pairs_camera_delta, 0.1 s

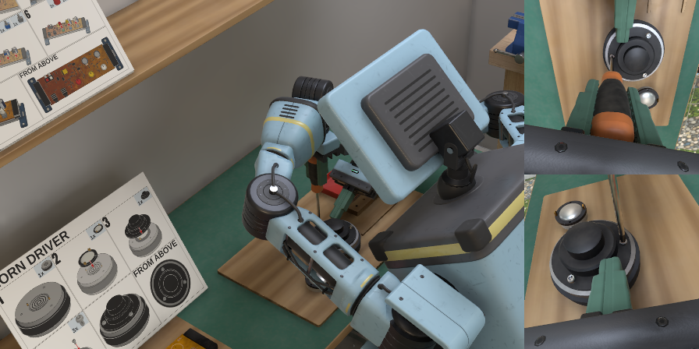R 171 93 2012, -50 85 -17, -77 -35 54, 0. L 120 2 1919, 7 80 59, 60 44 -67, 29. Base. Camera 1360, -7 -80 -60

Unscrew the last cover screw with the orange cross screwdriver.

R: position x=+1 y=+5 z=+4 rotation rx=+0.3 ry=+0.4 rz=-0.8 | L: position x=-1 y=+3 z=+3 rotation rx=-2.3 ry=-24.6 rz=-17.9 grip=-29 | base forward=+0 left=+0 turn_left=+0.0
